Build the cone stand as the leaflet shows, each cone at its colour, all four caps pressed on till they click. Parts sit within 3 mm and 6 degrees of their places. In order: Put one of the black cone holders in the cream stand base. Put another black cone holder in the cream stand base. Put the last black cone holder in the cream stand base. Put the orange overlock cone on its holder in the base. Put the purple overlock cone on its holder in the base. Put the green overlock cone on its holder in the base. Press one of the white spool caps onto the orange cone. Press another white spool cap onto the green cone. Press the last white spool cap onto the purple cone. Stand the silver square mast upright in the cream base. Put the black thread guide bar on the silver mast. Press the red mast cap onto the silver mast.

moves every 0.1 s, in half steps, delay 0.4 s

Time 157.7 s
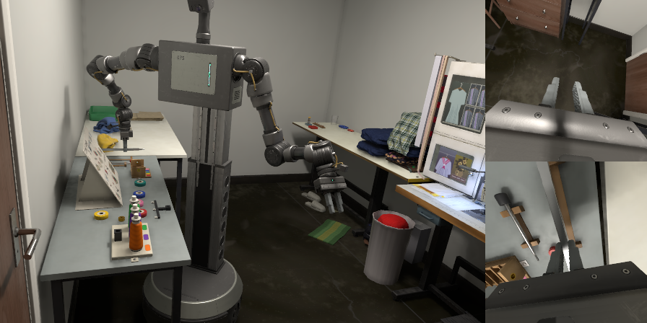C518 R342674780502600500474500596011e317553754 L601644561523577440407500464028e552619651

B500500466
R503500503 L497500500 B500500450
L496498498 B500500440
R503500503 B500500435
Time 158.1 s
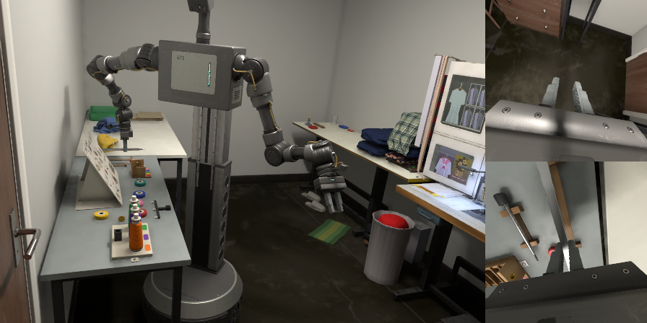C518 R342674781502600501474500597011e317553754 L600644561523577440406500465028e552619651

B500500437
B500500443
B500500456
R499500498 B500500471
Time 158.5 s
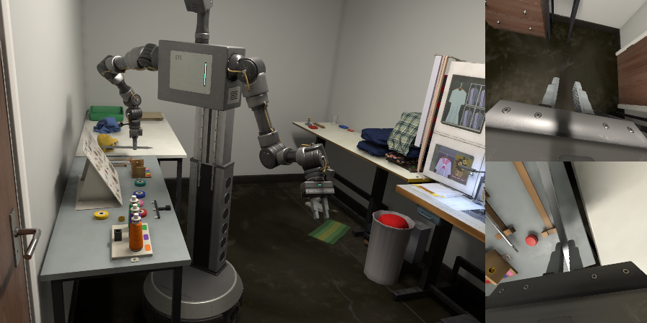C518 R355674797502600500487500599011e327553774 L580644542514577437402500478028e545619639

L503502500 B500500487
R496498498 L504502502
R497498497
hold
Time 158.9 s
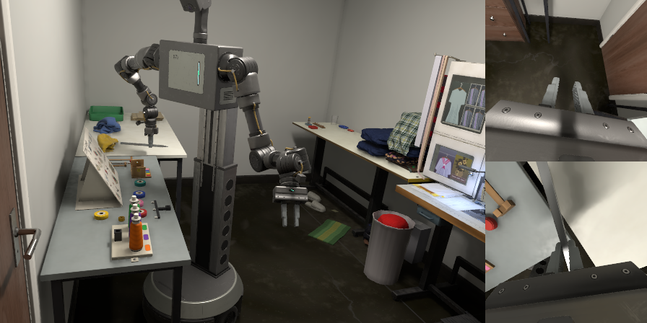C518 R374674814502600500505500600011e342553796 L551644525503577436400500495028e533619626

hold
hold
R492490478500504497500
R482480453499510493500
